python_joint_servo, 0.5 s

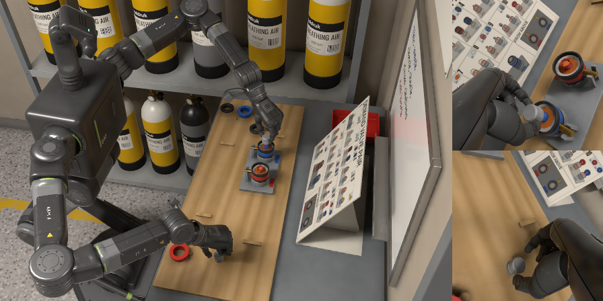R joints 79 66 -86 110 74 -47 12, 480 -244 877, 0 0 -100, 81 59 0, 23, tips 15 20 125, 15 73 126, 6 43 74, -10 40 66, -22 39 59. L joints 117 45 -125 98 95 -35 16, 548 177 944, 0 0 -100, -81 59 0, 13, tips 15 -26 124, 16 -64 125, 7 -44 69, -10 -41 61, -22 -40 55. Torso joints 269. Base. Camera 735 -979 2049, -19 68 -70, 97 23 -5
right.servo_j([1.376, 1.150, -1.498, 1.925, 1.288, -0.819, 0.209])
right.gripper.move(0.023)
right.move_thumb(0.015, 0.020, 0.125)
right.move_index(0.015, 0.073, 0.126)
right.move_middle(0.006, 0.043, 0.074)
right.move_ring(-0.010, 0.040, 0.066)
right.move_little(-0.022, 0.039, 0.059)
left.servo_j([2.040, 0.781, -2.174, 1.706, 1.652, -0.609, 0.277])
left.gripper.move(0.013)
left.move_thumb(0.015, -0.026, 0.124)
left.move_index(0.016, -0.064, 0.125)
left.move_middle(0.007, -0.044, 0.069)
left.move_ring(-0.010, -0.041, 0.061)
left.move_little(-0.022, -0.040, 0.055)
torso.move(0.269)
base.move(0.000, 0.000, 0.000)

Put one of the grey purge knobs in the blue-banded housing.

right.servo_j([1.333, 1.135, -1.515, 1.903, 1.247, -0.773, 0.217])
right.gripper.move(0.024)
right.move_thumb(0.015, 0.019, 0.125)
right.move_index(0.015, 0.074, 0.126)
right.move_little(-0.021, 0.039, 0.059)
left.servo_j([1.965, 0.794, -2.120, 1.701, 1.585, -0.618, 0.299])
left.gripper.move(0.000)
left.move_thumb(0.015, -0.030, 0.123)
left.move_index(0.016, -0.060, 0.124)
left.move_little(-0.021, -0.039, 0.056)
torso.move(0.271)
